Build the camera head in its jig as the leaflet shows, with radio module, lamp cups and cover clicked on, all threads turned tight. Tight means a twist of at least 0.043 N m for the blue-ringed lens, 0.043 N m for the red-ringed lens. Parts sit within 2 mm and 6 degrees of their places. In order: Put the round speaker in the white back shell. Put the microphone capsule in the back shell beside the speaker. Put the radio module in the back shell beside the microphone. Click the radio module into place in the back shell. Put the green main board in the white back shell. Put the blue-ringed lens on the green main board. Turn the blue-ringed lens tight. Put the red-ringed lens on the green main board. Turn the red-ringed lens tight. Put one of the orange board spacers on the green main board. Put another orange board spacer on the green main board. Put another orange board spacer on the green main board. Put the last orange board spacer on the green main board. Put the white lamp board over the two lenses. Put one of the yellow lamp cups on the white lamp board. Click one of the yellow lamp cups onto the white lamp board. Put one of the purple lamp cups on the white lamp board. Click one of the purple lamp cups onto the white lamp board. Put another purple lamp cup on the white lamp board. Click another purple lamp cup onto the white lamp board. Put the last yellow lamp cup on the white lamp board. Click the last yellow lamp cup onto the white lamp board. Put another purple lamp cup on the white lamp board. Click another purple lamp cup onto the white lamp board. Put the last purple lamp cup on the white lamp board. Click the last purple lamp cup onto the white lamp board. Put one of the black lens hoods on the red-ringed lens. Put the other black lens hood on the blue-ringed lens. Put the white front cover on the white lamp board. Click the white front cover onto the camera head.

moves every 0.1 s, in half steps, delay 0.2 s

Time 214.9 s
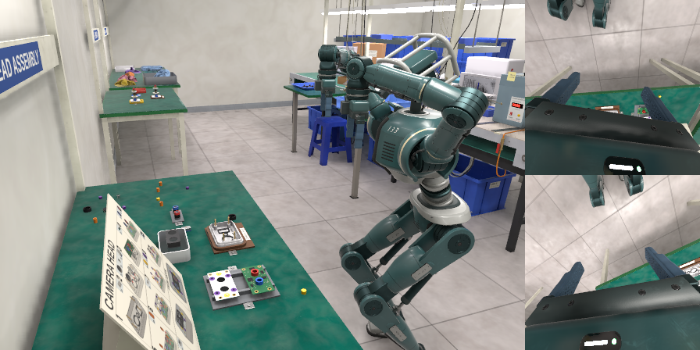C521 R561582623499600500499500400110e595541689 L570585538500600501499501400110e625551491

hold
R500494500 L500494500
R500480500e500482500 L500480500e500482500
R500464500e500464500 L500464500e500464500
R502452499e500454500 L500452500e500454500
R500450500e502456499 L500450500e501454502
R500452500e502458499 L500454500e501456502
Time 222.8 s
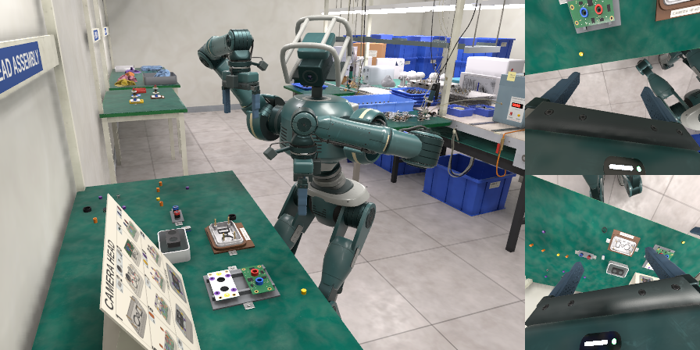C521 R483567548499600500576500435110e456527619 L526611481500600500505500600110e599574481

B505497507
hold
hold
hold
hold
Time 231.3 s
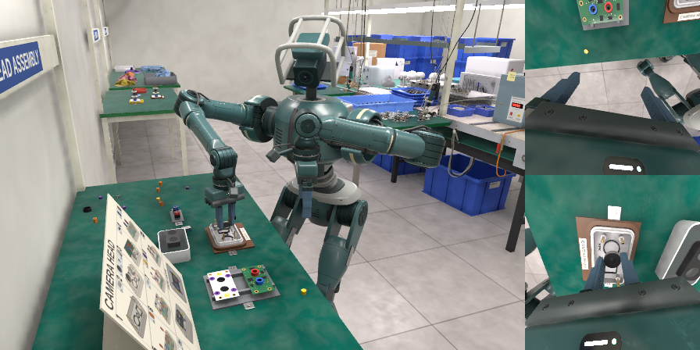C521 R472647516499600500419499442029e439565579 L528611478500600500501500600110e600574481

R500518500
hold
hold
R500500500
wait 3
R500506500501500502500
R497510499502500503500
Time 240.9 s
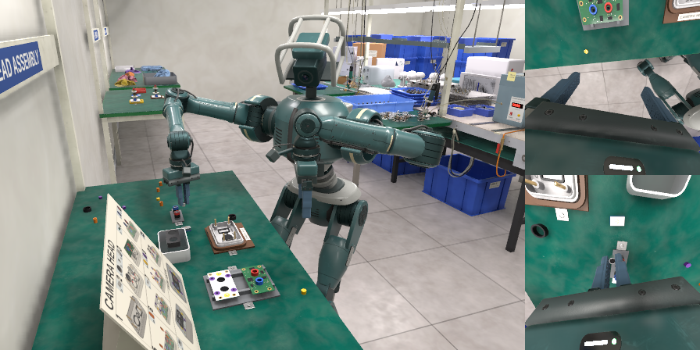C521 R434642549499600500420499440011e420569618 L527611478500600500501500600110e600574481

R589498438
R579506442
R566516451e532500430
R555524460
R543536471
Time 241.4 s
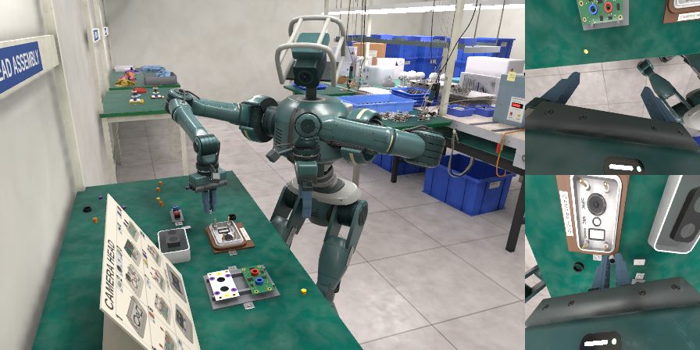C521 R459641531499600500420499440011e427567595 L528611478500600500501500600110e600574481

R530546477
R517546486
R508538494
R502526499
hold
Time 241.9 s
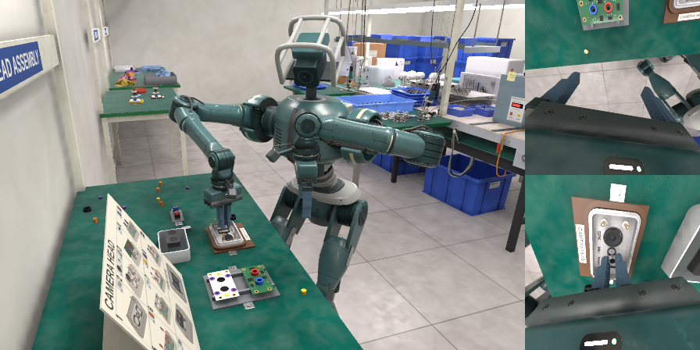C521 R470650523499600500420499440011e433571583 L527611478500600500501500600110e600574481

hold
hold
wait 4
R498504501497498499500
R498506501494498499500
R499508503
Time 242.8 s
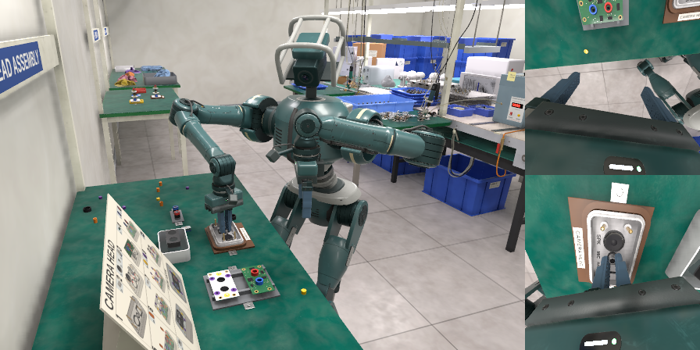C521 R470654523499600499420499440011e433572583 L527611478500600500501500600110e600574481

R501508502
R500508500
R500508500
hold
R500504500
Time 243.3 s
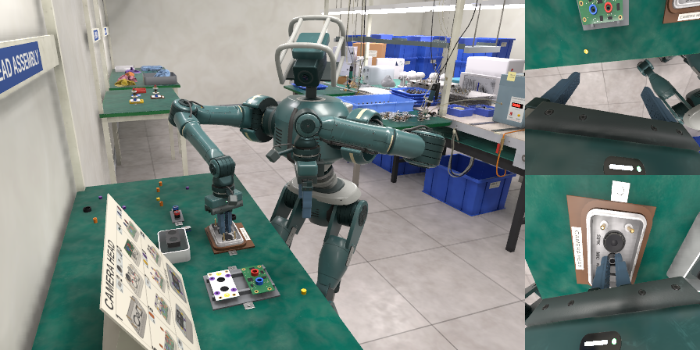C521 R470656523500600497421498439011e432573584 L528611478500600500501500600110e600574481

hold
hold
R500504500500500500504
hold
hold
hold
